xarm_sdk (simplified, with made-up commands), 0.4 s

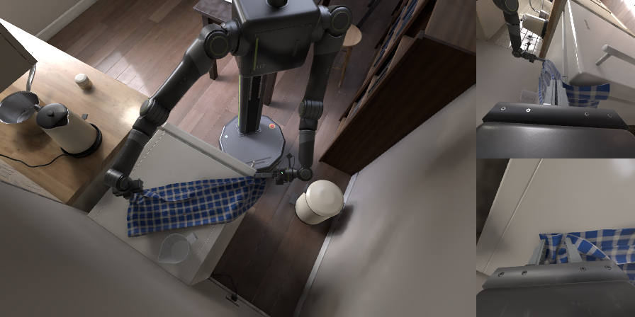R 436 -706 16, 0 0 -100, 5 100 0, 37. L 492 -153 28, -26 -95 -15, -21 21 -95, 2. Camera 836 -354 1103, -38 11 -92, 25 97 1
right.set_servo_cartesian([435.9, -705.8, 16.5, -179.9, 0.0, 176.9])
right.set_gripper_position(289)
left.set_servo_cartesian([491.9, -153.4, 28.5, -99.2, -14.8, 167.4])
left.set_gripper_position(15)

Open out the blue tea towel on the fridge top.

right.set_servo_cartesian([435.7, -705.7, 16.2, -179.9, 0.0, 176.9])
left.set_servo_cartesian([489.6, -134.2, 30.3, -99.2, -14.7, 167.4])
left.set_gripper_position(2)
